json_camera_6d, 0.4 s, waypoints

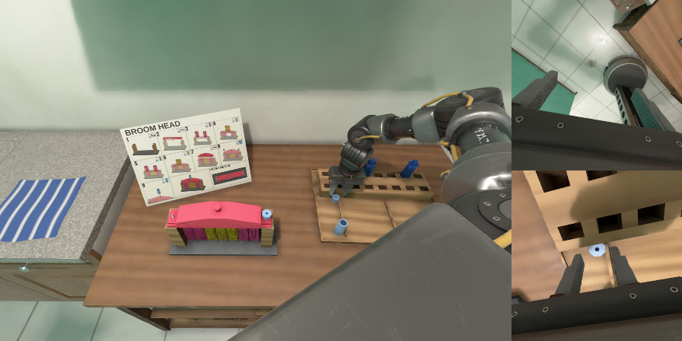R 305 78 899, -1 64 76, 100 2 0, 40. L -595 207 257, 0 64 77, 87 -38 32, 110. Base. Head -30 50. Camera 807, 0 -64 -77
{"right": {"position": [0.305, 0.078, 0.899], "rotation": [0.018, -0.765, 0.644, 1.000, 0.020, -0.004], "gripper": 0.040}, "left": {"position": [-0.595, 0.207, 0.257], "rotation": [-0.499, -0.663, 0.557, 0.866, -0.383, 0.321], "gripper": 0.110}, "base": [0.000, 0.000, 0.000], "head": [-0.523, 0.872]}

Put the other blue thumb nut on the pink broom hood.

{"right": {"position": [0.306, 0.097, 0.921], "rotation": [0.029, -0.764, 0.644, 1.000, 0.021, -0.019], "gripper": 0.040}, "left": {"position": [-0.595, 0.207, 0.257], "rotation": [-0.499, -0.663, 0.557, 0.866, -0.383, 0.320], "gripper": 0.110}, "base": [0.000, 0.000, 0.000], "head": [-0.522, 0.872]}
